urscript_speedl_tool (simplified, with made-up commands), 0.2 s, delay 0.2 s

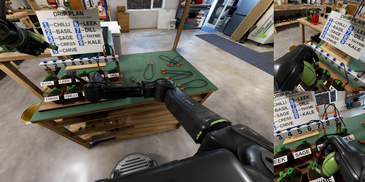R -280 368 407, -70 62 35, 35 -14 93, 1, tips 20 34 106, 19 56 108, 7 45 63, -10 43 56, -22 41 51. L -358 167 399, 27 71 65, 92 0 -38, 12, tips 17 -28 106, 17 -66 108, 7 -44 74, -10 -40 67, -21 -39 60. Base. Camera 493, 0 74 67, 100 0 0

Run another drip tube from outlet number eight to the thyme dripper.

right: speedl(in_tool([-0.013, -0.001, 0.011, -0.14, -0.03, -0.12]), a=5)
right: rq_move(255)
right: set_thumb([0.000, 0.000, 0.000])
right: set_index([0.000, 0.000, 0.000])
right: set_middle([0.000, 0.000, 0.000])
right: set_ring([0.000, 0.000, 0.000])
right: set_little([0.000, 0.000, 0.000])
left: speedl(in_tool([0.000, 0.000, 0.000, 0.00, 0.00, 0.00]), a=5)
left: rq_move(223)
left: set_thumb([0.000, 0.000, 0.000])
left: set_index([0.000, 0.000, 0.000])
left: set_middle([0.000, 0.000, 0.000])
left: set_ring([0.000, 0.000, 0.000])
left: set_little([0.000, 0.000, 0.000])
set_base([0.000, 0.000, 0.00])
